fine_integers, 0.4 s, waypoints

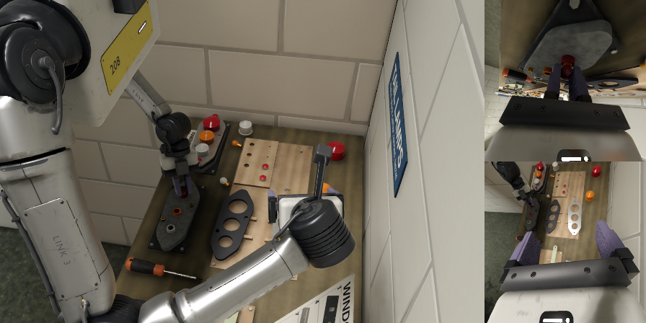R 407 -102 379, -21 80 -56, 97 25 -1, 94. L 77 166 52, 18 -41 -90, 86 51 -6, 18. Camera 423 -656 1010, -15 70 -70, 98 20 -1
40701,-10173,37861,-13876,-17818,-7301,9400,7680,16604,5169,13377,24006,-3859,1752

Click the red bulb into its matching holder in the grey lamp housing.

40718,-10184,37830,-13877,-17818,-7301,9400,7690,16568,3971,13382,24013,-3850,0
